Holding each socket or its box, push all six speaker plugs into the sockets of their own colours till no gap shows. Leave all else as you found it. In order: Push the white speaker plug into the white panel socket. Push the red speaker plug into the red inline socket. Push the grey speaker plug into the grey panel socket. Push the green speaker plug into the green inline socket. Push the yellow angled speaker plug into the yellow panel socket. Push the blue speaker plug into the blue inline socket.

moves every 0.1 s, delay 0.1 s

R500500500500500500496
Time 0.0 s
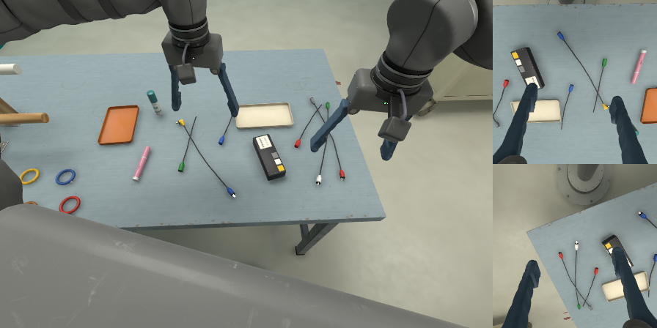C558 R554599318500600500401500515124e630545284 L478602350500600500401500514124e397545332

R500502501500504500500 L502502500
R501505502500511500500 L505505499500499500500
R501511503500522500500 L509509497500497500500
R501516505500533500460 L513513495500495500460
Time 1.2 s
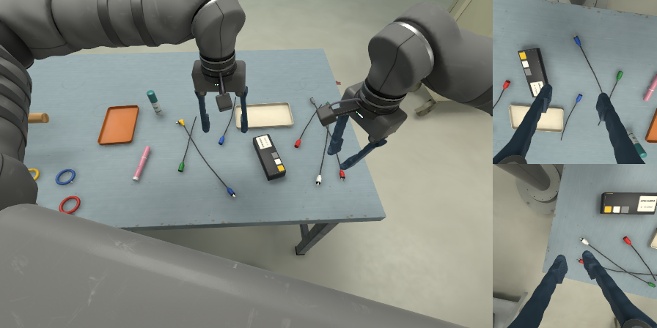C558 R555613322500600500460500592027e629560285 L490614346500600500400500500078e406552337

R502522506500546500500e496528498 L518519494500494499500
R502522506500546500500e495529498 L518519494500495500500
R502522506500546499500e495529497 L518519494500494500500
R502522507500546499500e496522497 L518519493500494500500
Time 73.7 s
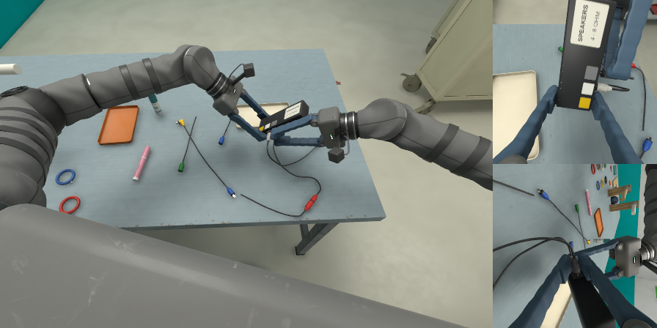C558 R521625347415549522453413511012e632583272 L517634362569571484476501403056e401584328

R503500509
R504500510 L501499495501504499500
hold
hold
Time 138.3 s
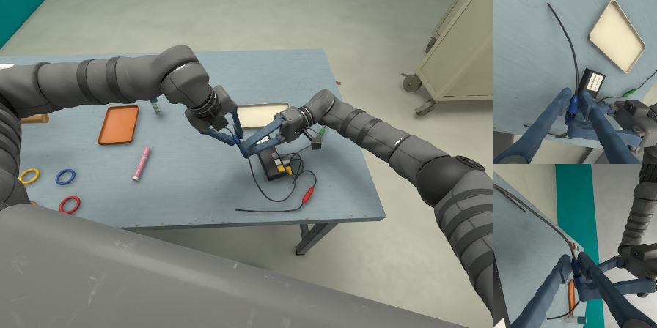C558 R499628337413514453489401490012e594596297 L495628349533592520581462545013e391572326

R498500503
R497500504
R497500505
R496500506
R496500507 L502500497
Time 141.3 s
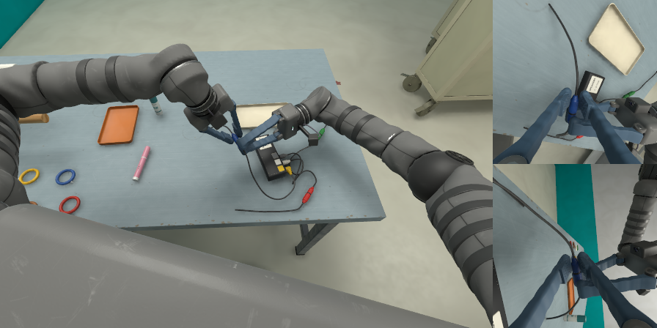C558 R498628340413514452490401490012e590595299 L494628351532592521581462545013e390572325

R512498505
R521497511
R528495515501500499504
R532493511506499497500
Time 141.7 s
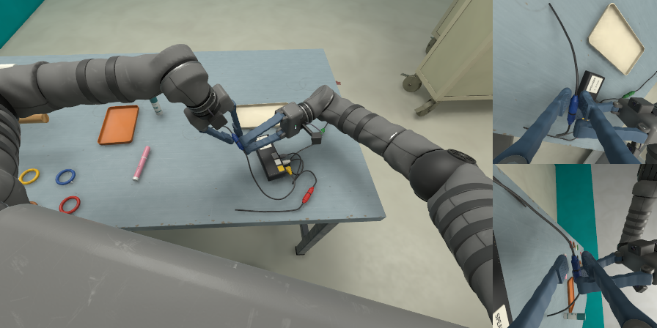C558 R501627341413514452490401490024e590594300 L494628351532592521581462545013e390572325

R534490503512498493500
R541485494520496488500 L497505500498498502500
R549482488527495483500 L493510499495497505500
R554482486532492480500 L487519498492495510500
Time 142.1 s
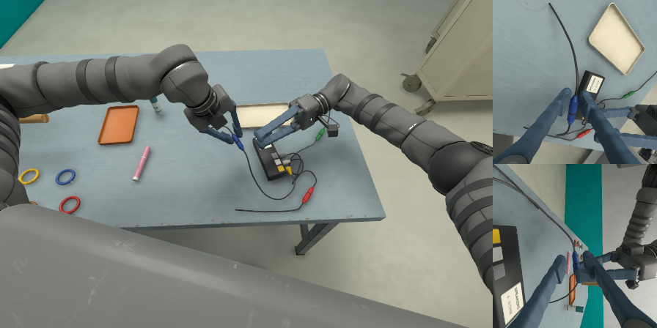C558 R511624343415524453484403480028e598588299 L494628350532592521581462545013e390572325

R553485484534490478500 L482525498490493513500
R549490484534487477500 L480530498488492515500
R545493485533485476500 L479532498488492516500
R541496485532484475500 L480533498489492515500
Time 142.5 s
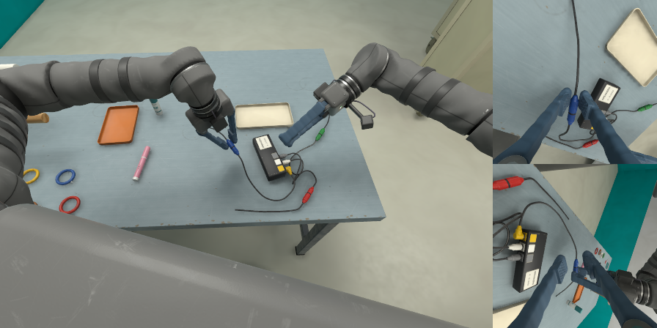C558 R528619339429558461467423445028e617572293 L489636350520597513581476554013e394572328

R538498485530482475500 L482533497491493514500
R537499485528481474500 L486535497493495511500
R536499486526480473500 L490534498495496508500
R535499486525479471500 L494529499
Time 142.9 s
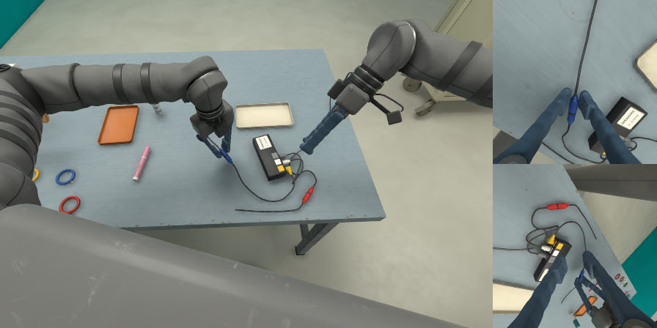C558 R541619334455586475463457418028e626558288 L483646349504600503578495562013e399574331

R534499486523479471500 L497522500
R530498488518481474500 L499515500
R524498491514485479500 L500510500500500500515
R515499495508491486500
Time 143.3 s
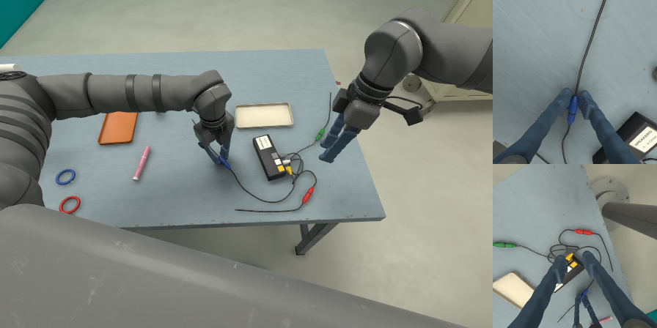C558 R552618329488599494475491404028e628545286 L482655349500600500577500564013e401578331

hold
hold
hold
hold
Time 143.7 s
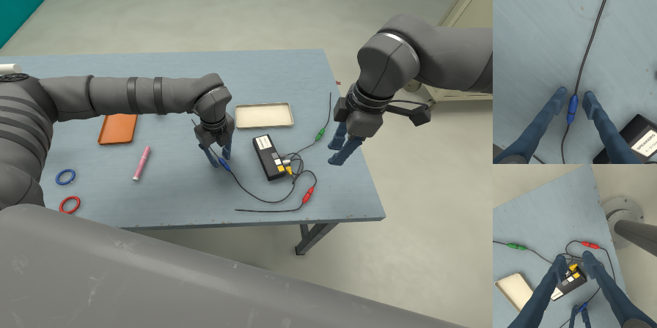C558 R556618328500600500483500402028e627540286 L482656349500600500577500563029e401578331

hold
hold
hold
hold
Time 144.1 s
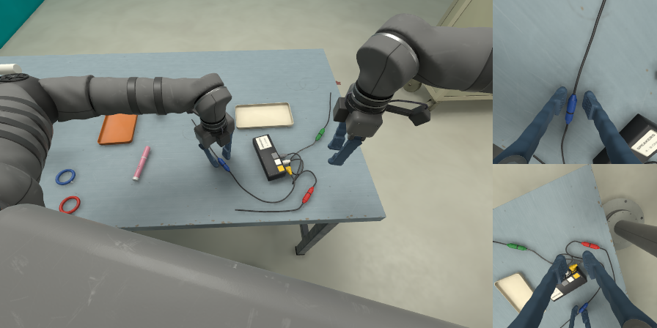C558 R556618328500600500483500402028e627540286 L482656349500600500577500563029e401578331

hold
hold
hold
L500491500
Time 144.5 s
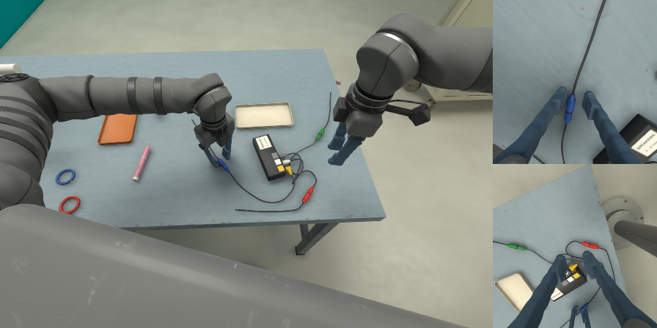C558 R555618328500600500483500402028e627540286 L482656349500600500577500563029e401578331

L500479501
L497463504
L494452507
L489445510
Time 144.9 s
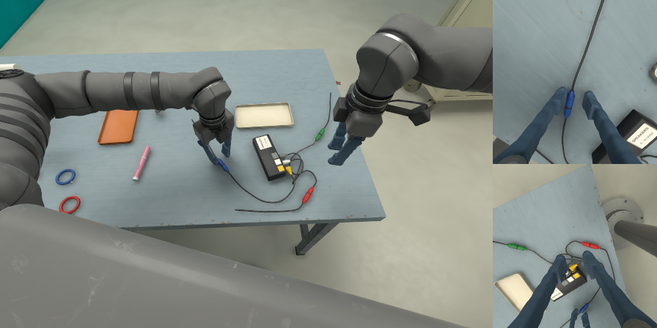C558 R555618328500600500483500402028e627540286 L482650349500600500577500563029e401576331

L486443513
L483442516
L482445517
L484452515
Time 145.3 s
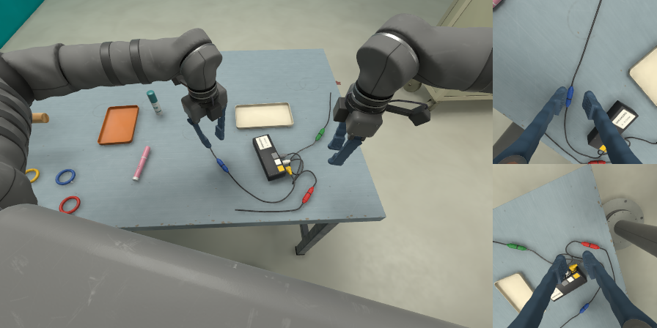C558 R555618328500600500483500402028e627540286 L478633353500600501577499563029e397566331

L487462512
L492476507
hold
hold
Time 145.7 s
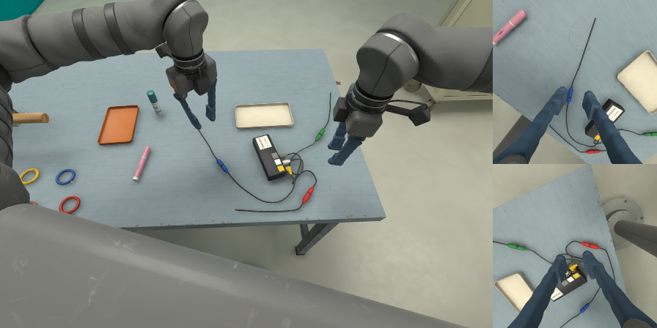C558 R556618328500600500483500402028e627540286 L473619357500600500577500563029e394559330

hold
hold
hold
hold
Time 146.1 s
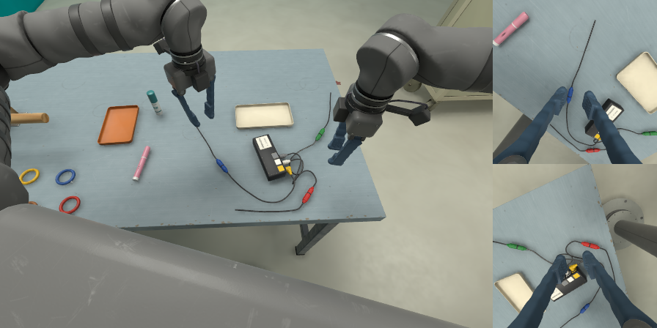C558 R556618328500600500483500402028e627540286 L473618358500600500577500563029e394558330

hold
hold
hold
hold
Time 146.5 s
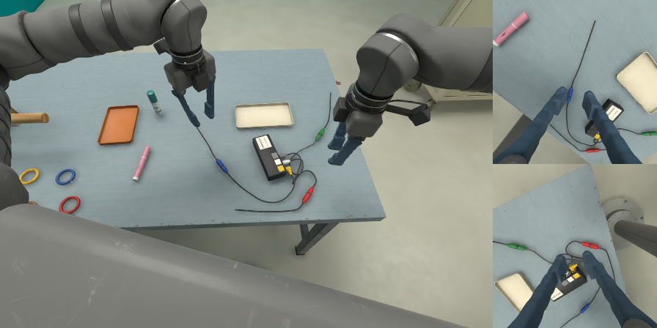C558 R555618328500600500483500402028e627540286 L473618358500600500577500563029e394558330

hold
hold
hold
hold
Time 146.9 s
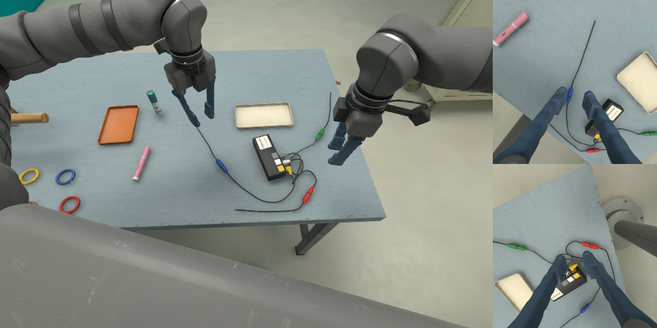C558 R555618328500600500483500402028e627540286 L473618358500600500577500563029e394558330

hold
hold
hold
hold
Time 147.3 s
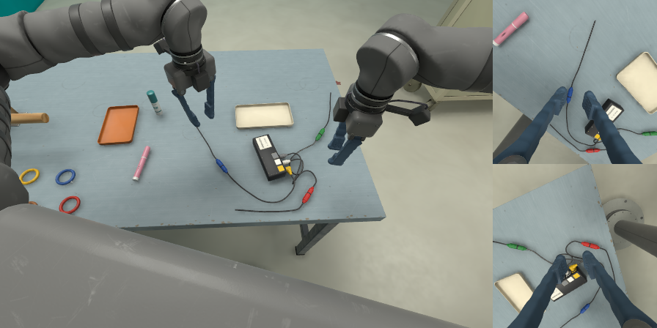C558 R555618328500600500483500402028e627540286 L473618358500600500577500563029e394558330

hold
hold
hold
hold
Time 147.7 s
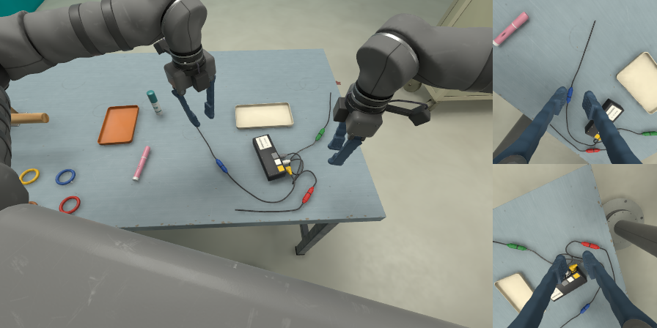C558 R555618328500600500483500402028e627540286 L473618358500600500577500563029e394558330

hold
hold
hold
hold
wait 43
done
